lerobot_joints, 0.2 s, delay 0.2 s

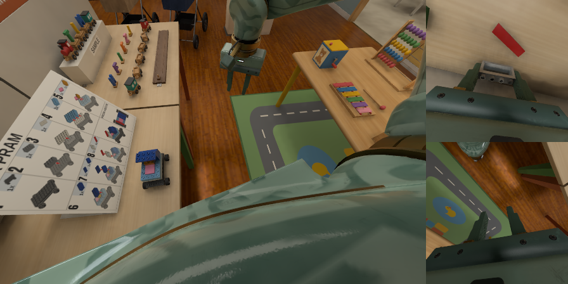R joints 126 47 -125 112 -100 86 -107, 440 -240 230, 0 0 -100, 66 75 0, 39. L joints 77 57 -98 53 108 -75 100, 504 566 26, 2 15 -99, -98 18 1, 63. Torso joints 358. Base. Camera 119 -24 556, 44 -18 -88, -38 -93 0
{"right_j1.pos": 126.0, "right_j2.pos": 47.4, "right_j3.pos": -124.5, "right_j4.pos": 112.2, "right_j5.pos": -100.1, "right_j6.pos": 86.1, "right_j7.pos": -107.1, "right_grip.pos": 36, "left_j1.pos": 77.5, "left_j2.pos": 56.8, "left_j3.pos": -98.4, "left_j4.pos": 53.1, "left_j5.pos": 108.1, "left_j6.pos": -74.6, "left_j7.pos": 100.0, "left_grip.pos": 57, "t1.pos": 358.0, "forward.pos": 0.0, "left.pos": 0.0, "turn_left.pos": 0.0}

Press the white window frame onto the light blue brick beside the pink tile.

{"right_j1.pos": 126.0, "right_j2.pos": 47.4, "right_j3.pos": -124.5, "right_j4.pos": 112.3, "right_j5.pos": -100.1, "right_j6.pos": 86.1, "right_j7.pos": -107.1, "right_grip.pos": 36, "left_j1.pos": 79.2, "left_j2.pos": 58.9, "left_j3.pos": -98.3, "left_j4.pos": 56.6, "left_j5.pos": 107.9, "left_j6.pos": -76.5, "left_j7.pos": 102.0, "left_grip.pos": 48, "t1.pos": 358.0, "forward.pos": 0.0, "left.pos": 0.0, "turn_left.pos": 0.0}
